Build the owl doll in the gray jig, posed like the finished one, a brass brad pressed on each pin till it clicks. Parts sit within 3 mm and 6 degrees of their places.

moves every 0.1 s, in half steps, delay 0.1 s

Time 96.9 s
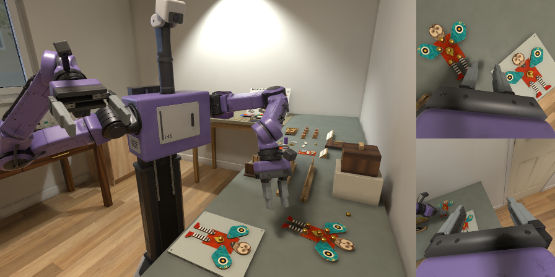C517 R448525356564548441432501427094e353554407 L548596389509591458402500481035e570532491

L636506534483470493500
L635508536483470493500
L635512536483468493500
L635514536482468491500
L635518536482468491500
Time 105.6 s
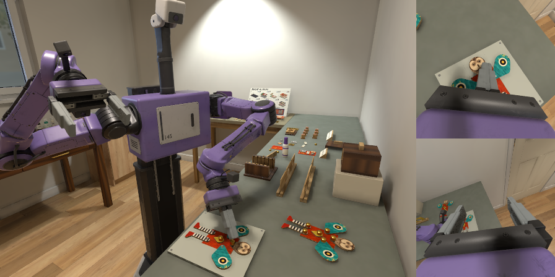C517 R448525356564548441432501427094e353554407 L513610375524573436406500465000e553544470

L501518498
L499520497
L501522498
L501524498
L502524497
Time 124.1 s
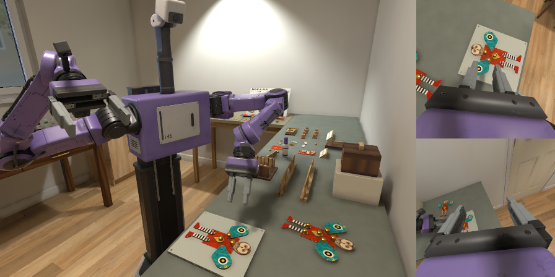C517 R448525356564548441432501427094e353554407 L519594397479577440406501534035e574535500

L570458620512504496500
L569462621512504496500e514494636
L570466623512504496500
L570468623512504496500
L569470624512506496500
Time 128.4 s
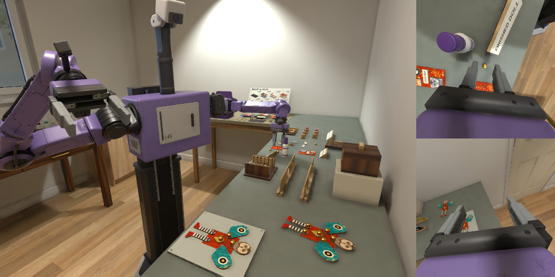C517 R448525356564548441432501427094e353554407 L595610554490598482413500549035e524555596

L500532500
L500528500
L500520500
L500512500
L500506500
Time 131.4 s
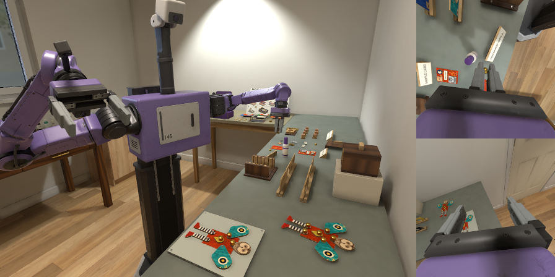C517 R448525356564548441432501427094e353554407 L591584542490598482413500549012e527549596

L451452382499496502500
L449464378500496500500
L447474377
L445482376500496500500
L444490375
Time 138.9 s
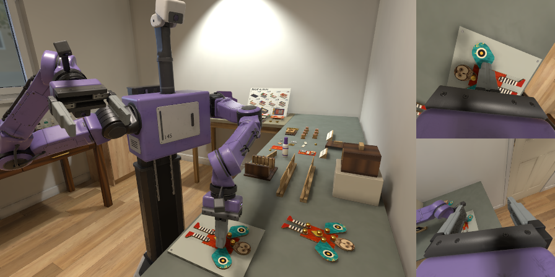C517 R448525356564548441432501427094e353554407 L504612371493598480406500534000e537547460

L500524500
L500530500
L501532498
L501534498
hold
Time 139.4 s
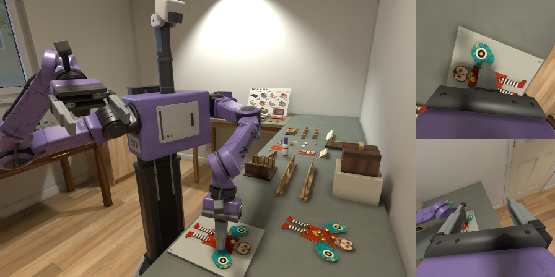C517 R448525357564548441432501427094e353554407 L504613371493598479406501534000e537548460

L501530498
L500518500
L500506500
L500504500
hold
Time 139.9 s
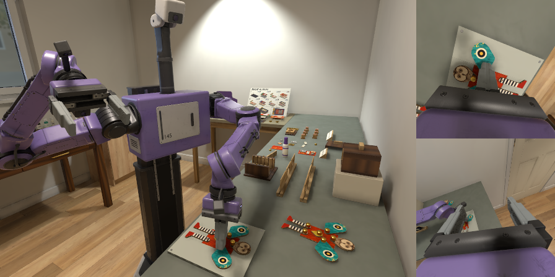C517 R448525357564548441432501427094e353554407 L504613371493598480406501534000e537548460

hold
L500504500
hold
L500502500
L500494500
L502482501
L506460502
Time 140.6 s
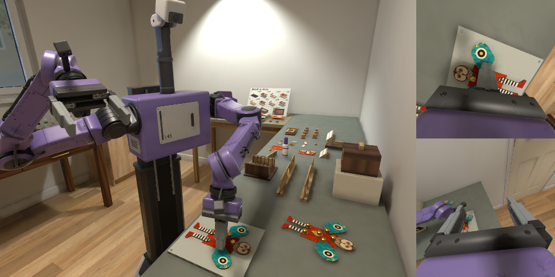C517 R448525356564548441432501427094e353554407 L504613371493598480406500534000e537548460

L514440504499496502500
L542424516497484501500
L575420528497472501535
L603424539497462501500
L617434548496458502500
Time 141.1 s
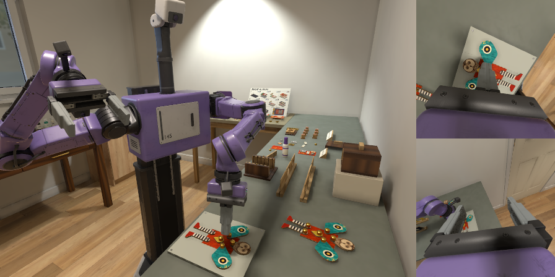C517 R448525356564548441432501427094e353554407 L510601373494598479404500527000e543541463

L621442553496454502500
L622450558496452499500
L620454562496450499500
L615458566496450499500e566484579
L613460569496450499500
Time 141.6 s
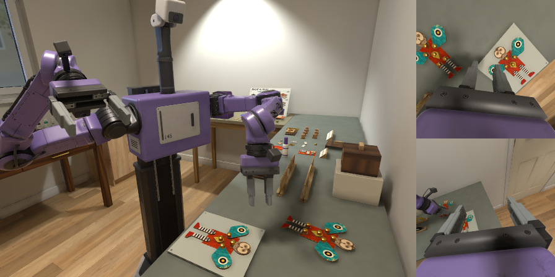C517 R448525356564548441432501427094e353554407 L534588384501597474400500495035e561534478

L608464573497452498500
L604466575497452498500
L599470579497450498500
L595470581497450498500
L590472585497450498500
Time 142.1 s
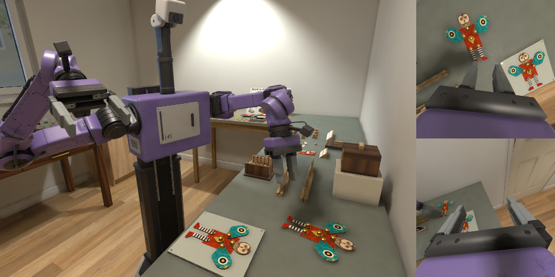C517 R448525356564548441432501427094e353554407 L557580400512596473408500460035e572531496

L586474588497450498500
L581478591498450496500
L577480594498450496500
L572480598498450496500
L569480603498450496500
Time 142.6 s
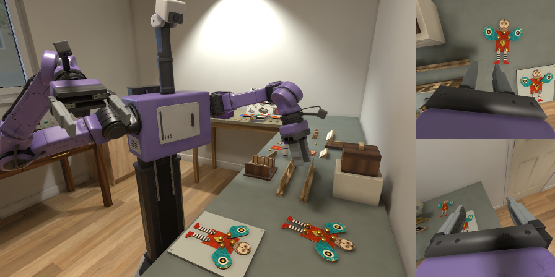C517 R448525356564548441432501427094e353554407 L574575418523594476428500430035e577528514

L565484605499450497500
L560486609501452496500
L555486610501452496500e498510583
L550488614501450496500
L546490616499450494500
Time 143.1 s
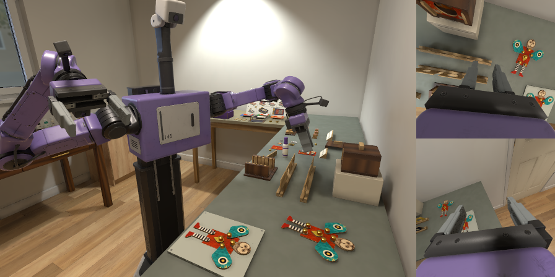C517 R448525356564548441432501427094e353554407 L587571440532593484457500410035e578528532

L540494622501450496500
L536494624501450496500
L529496627501450496500
L525498629502450494500
L520502633502450494500
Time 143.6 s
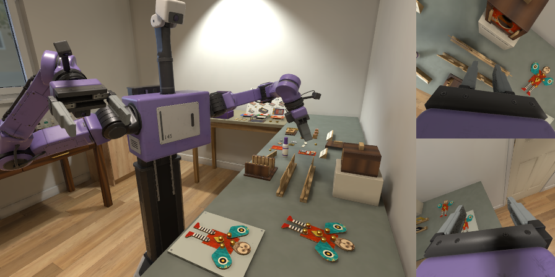C517 R448525356564548441432501427094e353554407 L596569465539592496491499400035e575532551

L518504636503450495500
L512508639503450495500
L508510641503450495500
L501514644503450495500
L497516646504450498500
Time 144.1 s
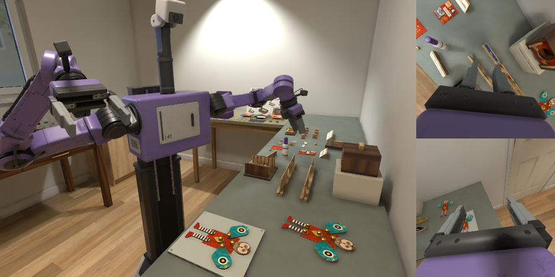C517 R448525356564548441432501427094e353554407 L599570494542590511527499404035e566542569

L492522648504450498500e421548580
L488528645504452498500e411530578
L484532645505454496500e398510579
L482536644507456497500
L479542642507456497500
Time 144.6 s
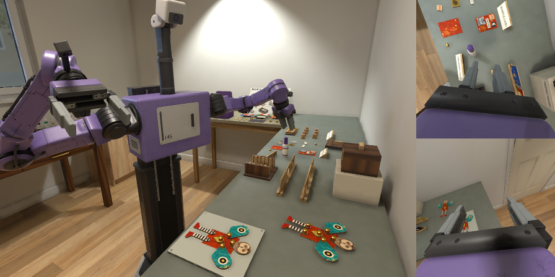C517 R448525356564548441432501427094e353554407 L597575524537589525558499419035e549552585

L477550638507458497500
L474562631505460496500
L474574624504464498500
L475590608504468498500
L476602592504474501500
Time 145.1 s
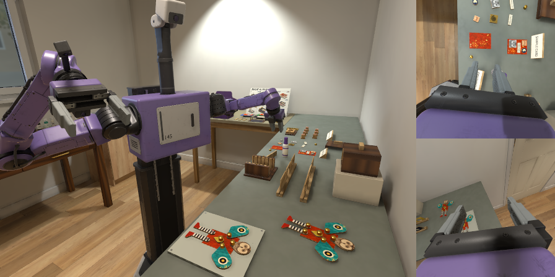C517 R448525356564548441432501427094e353554407 L592586552530587538579499439035e525558595

L483600563503482499500
L488586540502488501500e453522498
L495564518e476506501
L497542508e491492503
L499524502e496496502
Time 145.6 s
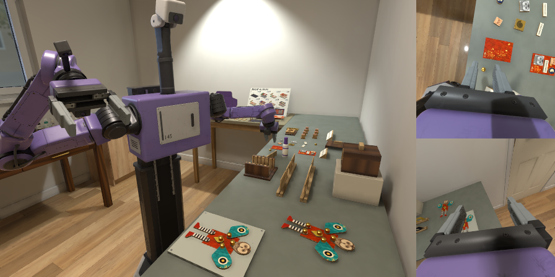C517 R448525356564548441432501427094e353554407 L588605566524587543587500451035e511565595

hold
hold
hold
L502510501
L503520502e500498500
L505532503e502488504
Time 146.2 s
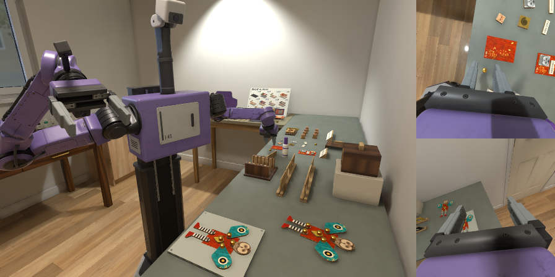C517 R448525356564548441432501427094e353554407 L588608566524587543587500451035e510565596

L505536503e506480506
L503532502e503484507
L500528500e502490504
L500518500e502488504
L500514500e502490504
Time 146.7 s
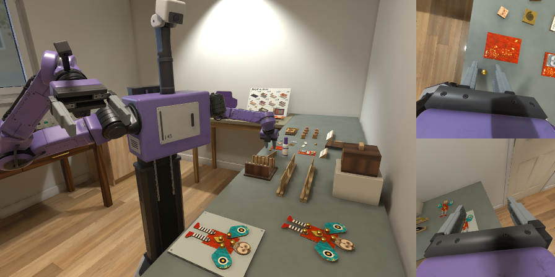C517 R448525356564548441432501427094e353554407 L589615566524587543587500451035e511562596

Le503492502
hold
L500500500
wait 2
L500500500501500498465
hold
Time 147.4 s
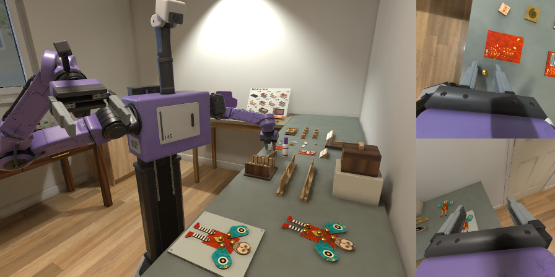C517 R448525356564548441432501427094e353554407 L589617566524587543587500451035e512561597

hold
hold
L500494500
L500484500e502484504
L500468500e504468508
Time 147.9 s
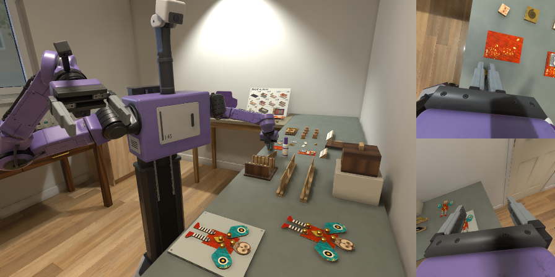C517 R448525356564548441432501427094e353554407 L589616566525586544587500451012e512561597

L500448500e503460509
L501422496
L502396489499502502500
L506384473500506500500
L513386447500512500500
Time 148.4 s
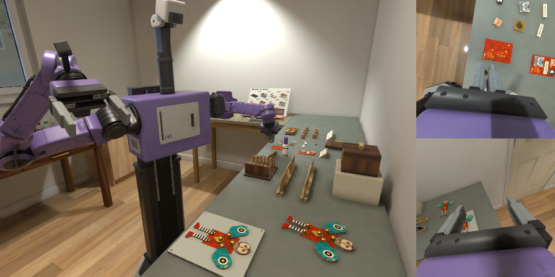C517 R448525356564548441432501427094e353554407 L589602566525587543587500450012e513554598

L519402417500518500500
L524420394502522501500
L525438378500526500500
L525452371500528500500
L521462366499530502500
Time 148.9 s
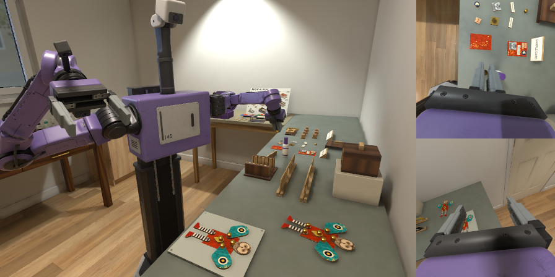C517 R448525356564548441432501427094e353554407 L593583547531586540579500438012e529546596

L518470363499532502500
L514478361500532500500
L511484359500534500500
L508488360498534499500
L504490359498536499500
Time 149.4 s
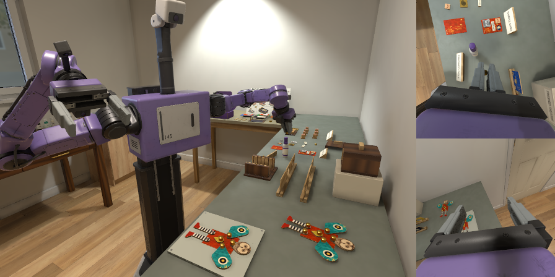C517 R448525356564548441432501427094e353554407 L597578518539586532563501422012e553542582

L499494359498536499500
L493498357498538499500
L488502358498538499500
L482504359500540500500
L477506360500540500500
